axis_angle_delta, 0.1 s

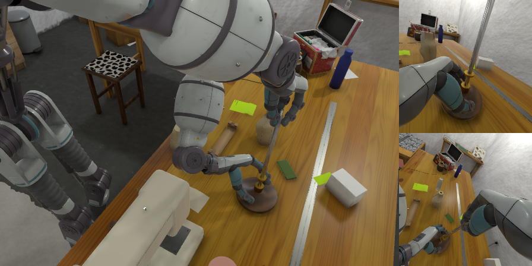R 734 -2 1118, 1 0 -100, 63 77 0, 0, tips 21 49 153, 30 59 151, 5 71 155. L 734 -5 818, 68 -26 -69, -48 -86 -14, 64, tips 22 -16 153, 30 -100 155, 6 -100 154. Base. Camera 657 -584 1602, -14 70 -70, 97 23 3

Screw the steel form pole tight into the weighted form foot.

right position: 0.3 0.0 0.0; rotation: 0.01 0.00 1.00 2.8; thumb: 0.0 0.1 -0.1; index: 0.0 0.3 0.1; middle: 0.0 0.1 0.0
left position: -0.1 -0.1 -0.7; rotation: 0.99 0.16 0.03 0.5; gripper: 7.0; thumb: -0.8 0.5 0.0; index: 0.0 0.0 0.0; middle: 0.0 0.0 0.0
base: 0.0 0.0 0.0
